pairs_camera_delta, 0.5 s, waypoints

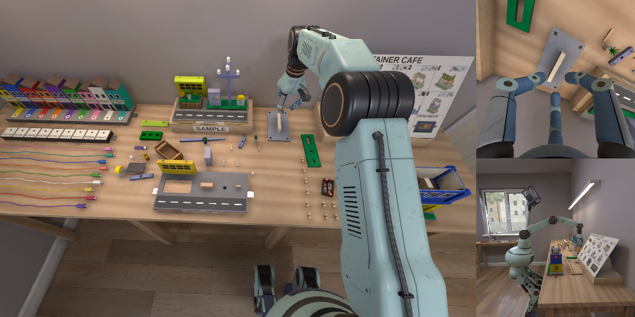R 184 -202 787, 0 52 85, -99 -11 6, 35, tips 0 -26 146, 22 13 146, -22 13 146. Base. Camera 1448, 0 -54 -84

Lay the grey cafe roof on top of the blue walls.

position x=-9 y=+22 z=+64 rotation rx=+0.7 ry=-2.1 rz=-3.3 grip=+1 thumb thumb_x=+0 thumb_y=+0 thumb_z=+0 index index_x=+0 index_y=+0 index_z=+0 middle middle_x=+0 middle_y=+0 middle_z=+0 | base forward=+0 left=+0 turn_left=+0.0
